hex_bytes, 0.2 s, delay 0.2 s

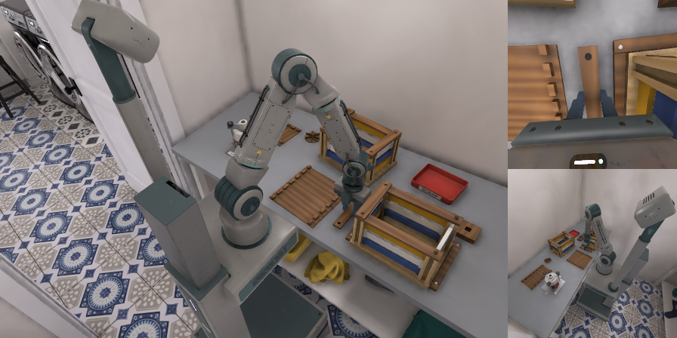R 216 951 743, 0 100 0, 73 0 -69, 29. Base. Camera 975, -9 69 72, 99 13 0

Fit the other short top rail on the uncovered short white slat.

7FC88B541800800800FF7800800800
